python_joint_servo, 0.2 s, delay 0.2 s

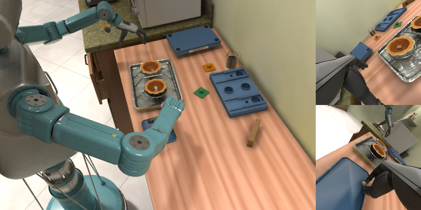R joints 71 55 -89 93 97 -41 -36, 483 -222 21, 0 0 -100, 44 90 0, 2, tips 15 35 124, 16 60 125, 7 44 68. L joints 54 38 -38 83 53 -69 3, 599 260 102, 0 0 -100, -92 38 0, 96, tips 15 17 120, 21 -107 124, 4 -111 123. Torso joints 364. Base. Camera 86 -913 969, 32 61 -72, 84 -54 -9
right.servo_j([1.245, 0.958, -1.548, 1.623, 1.691, -0.707, -0.634])
right.gripper.move(0.002)
right.move_thumb(0.015, 0.035, 0.124)
right.move_index(0.016, 0.060, 0.125)
right.move_middle(0.007, 0.044, 0.068)
left.servo_j([0.937, 0.657, -0.671, 1.451, 0.918, -1.207, 0.059])
left.gripper.move(0.096)
left.move_thumb(0.015, 0.017, 0.120)
left.move_index(0.021, -0.107, 0.124)
left.move_middle(0.004, -0.111, 0.123)
torso.move(0.364)
base.move(0.000, 0.000, 0.000)

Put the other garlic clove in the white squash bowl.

right.servo_j([1.271, 0.974, -1.538, 1.654, 1.687, -0.738, -0.605])
right.gripper.move(0.000)
right.move_thumb(0.016, 0.045, 0.121)
right.move_index(0.017, 0.051, 0.122)
right.move_middle(0.007, 0.044, 0.063)
left.servo_j([0.937, 0.658, -0.671, 1.453, 0.918, -1.207, 0.059])
left.move_thumb(0.016, 0.018, 0.120)
left.move_index(0.021, -0.111, 0.121)
